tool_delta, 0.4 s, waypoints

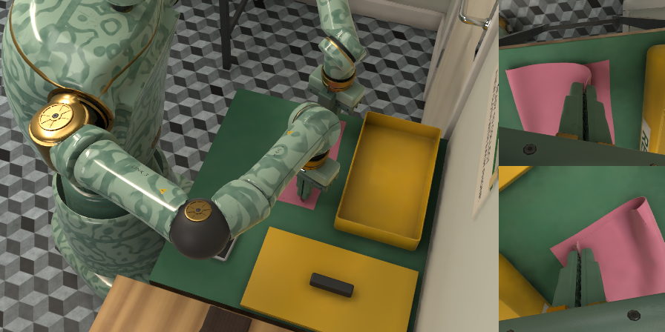R 108 1015 649, -1 100 0, -79 0 61, 2. L 178 1009 838, 1 100 1, 79 0 -62, 2. Camera 1041, 0 82 57, 100 0 0

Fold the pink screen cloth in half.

R498494504500499499501 L501504504500501499501
